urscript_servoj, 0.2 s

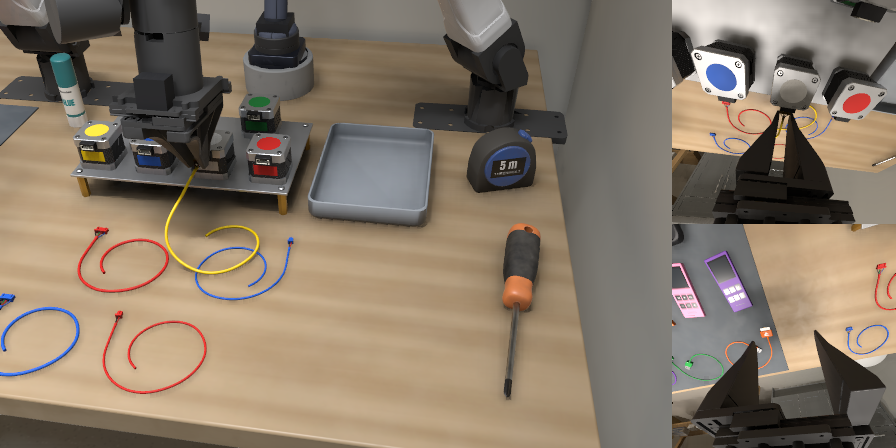R joints 0 26 74 82 89 2, 397 -296 115, -3 3 -100, 4 100 2, 75. L joints 50 30 77 67 97 49, 309 -13 74, 16 0 -99, 1 100 0, 13. Camera 874 232 463, -77 -13 -63, -16 99 -1
servoj([-0.0046, 0.4579, 1.2902, 1.4226, 1.5456, 0.0312]) # right
rq_move(0) # right
servoj([0.8698, 0.5166, 1.3404, 1.1773, 1.6945, 0.8545]) # left
rq_move(210) # left

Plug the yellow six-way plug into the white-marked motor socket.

servoj([0.8692, 0.5249, 1.3238, 1.1775, 1.6989, 0.8507]) # left
rq_move(216) # left
